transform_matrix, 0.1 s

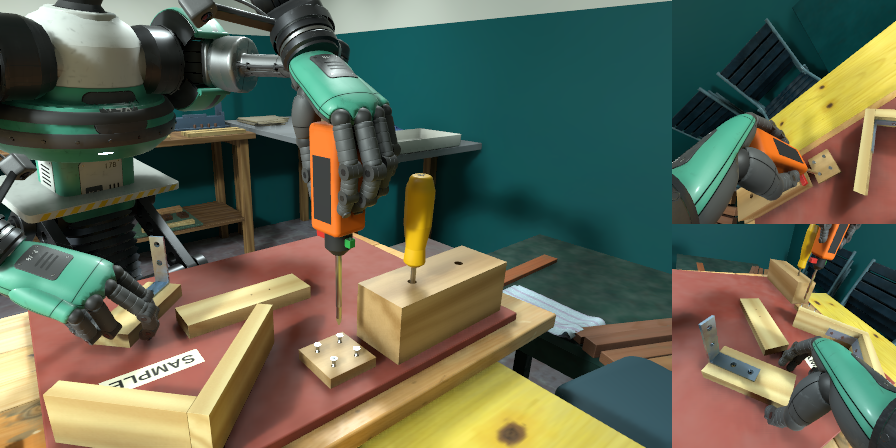R 395 -181 30, -10 36 -93, 89 45 8, 58, tips 15 10 124, 24 83 126, 7 83 125, -10 40 66, -22 39 59. L 613 -57 196, -1 0 -100, -95 30 1, 35, tips 16 -25 124, 20 -76 125, 4 -74 126, -13 -73 121, -28 -71 109. Base. Camera 862 -392 312, -55 76 -33, 81 59 0
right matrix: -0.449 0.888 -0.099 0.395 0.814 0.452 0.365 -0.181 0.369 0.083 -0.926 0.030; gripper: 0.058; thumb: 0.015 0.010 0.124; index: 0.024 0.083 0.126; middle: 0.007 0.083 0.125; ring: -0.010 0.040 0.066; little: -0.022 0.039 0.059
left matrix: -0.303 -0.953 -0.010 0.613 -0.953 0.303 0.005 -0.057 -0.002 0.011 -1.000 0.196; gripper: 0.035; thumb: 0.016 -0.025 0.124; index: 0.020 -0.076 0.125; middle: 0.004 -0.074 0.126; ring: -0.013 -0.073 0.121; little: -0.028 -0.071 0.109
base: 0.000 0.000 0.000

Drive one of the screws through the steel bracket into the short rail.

right matrix: -0.449 0.888 -0.098 0.394 0.814 0.452 0.365 -0.180 0.369 0.085 -0.926 0.030; gripper: 0.057; thumb: 0.014 0.011 0.124; middle: 0.006 0.084 0.125; little: -0.021 0.039 0.059
left matrix: -0.302 -0.953 -0.004 0.613 -0.953 0.302 0.003 -0.056 -0.002 0.005 -1.000 0.195; gripper: 0.020; thumb: 0.016 -0.067 0.105; index: 0.020 -0.054 0.120; middle: 0.005 -0.056 0.120; ring: -0.013 -0.067 0.120
